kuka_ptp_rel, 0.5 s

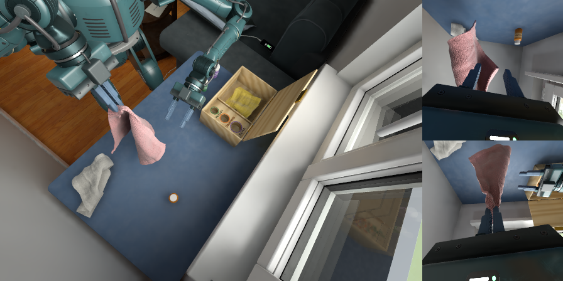R joints 112 47 -70 114 97 -102 47, 424 -167 1149, 42 9 -90, -36 93 -7, 4. L joints 70 43 -83 116 67 -25 0, 460 -26 941, 34 -84 -42, 94 32 13, 50. Torso joints 336. Base. Camera 693 -198 1576, -15 33 -93, 64 75 17

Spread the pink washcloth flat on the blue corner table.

R: GRIP(0.0)
L: PTP_REL {A1 -7.45, A2 -10.91, A3 8.58, A4 -3.20, A5 -25.12, A6 -7.57, A7 14.48}
